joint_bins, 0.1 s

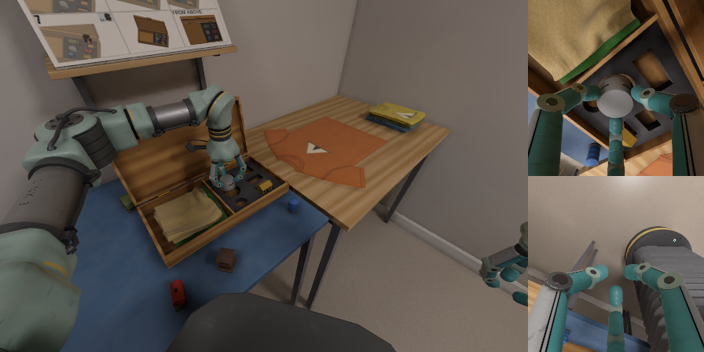R joints 107 70 -90 127 -118 122 45, 361 -334 160, 0 0 -100, -87 50 0, 23, tips 0 -20 147, 17 9 146, -17 9 146. L joints 94 40 -92 83 -123 110 53, 567 266 90, 0 1 -100, 69 72 0, 43, tips 0 29 146, 26 -15 146, -25 -14 147. Torso joints 260. Base. Head 15 40. Camera 108 21 526, 74 20 -64, 26 -97 0

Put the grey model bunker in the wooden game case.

128 128 128 128 128 128 128 41 128 128 128 128 128 128 128 128 128 126 128 129 128 128 126 128 50 128 128 128 128 128 128 128 128 128 128 128 128 128 128 128
